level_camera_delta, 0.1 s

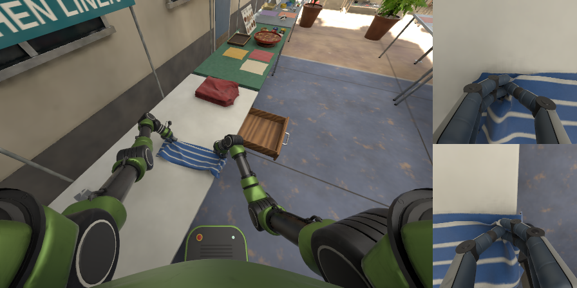R 31 815 474, 4 99 10, 94 0 -35, 0, tips 0 -8 144, 12 0 146, -12 0 145. L -309 814 600, 8 97 22, 94 0 -35, 0, tips 0 7 142, 12 0 145, -12 -2 145. Base. Head 0 55. Camera 1620, 0 82 57, 100 0 0

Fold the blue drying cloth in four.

R500502501499500500500t500530480i500475484m500479487 L500502501501500500500t500476485i500520487m500523486 B500500500 E500499
